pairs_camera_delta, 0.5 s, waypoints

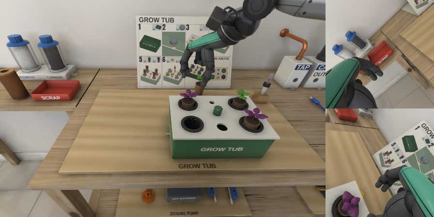R 92 -90 459, -5 78 63, -62 -52 59, 52, tips 15 14 124, 24 80 126, 6 80 125, -10 40 66, -22 39 59. L -418 -40 285, -3 77 63, -7 63 -77, 68, tips 15 -5 124, 24 -88 126, 6 -88 125, -10 -40 66, -22 -39 59. Base. Head -6 29. Camera 390, 2 -77 -63

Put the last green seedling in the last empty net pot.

R: position x=+55 y=-44 z=+139 rotation rx=+0.3 ry=+3.7 rz=+1.5 grip=-1 thumb thumb_x=+0 thumb_y=+0 thumb_z=+0 index index_x=+0 index_y=-1 index_z=+0 middle middle_x=+0 middle_y=+0 middle_z=+0 ring ring_x=+0 ring_y=+0 ring_z=-1 little little_x=+0 little_y=+0 little_z=+0 | L: position x=+0 y=+0 z=+0 grip=-1 thumb thumb_x=+0 thumb_y=+0 thumb_z=+0 index index_x=+0 index_y=+0 index_z=+0 middle middle_x=+0 middle_y=+1 middle_z=+0 ring ring_x=+0 ring_y=+0 ring_z=+0 little little_x=+0 little_y=+0 little_z=+0 | base forward=+0 left=+0 turn_left=+0.0 | head pan=+0.1 tilt=+0.0
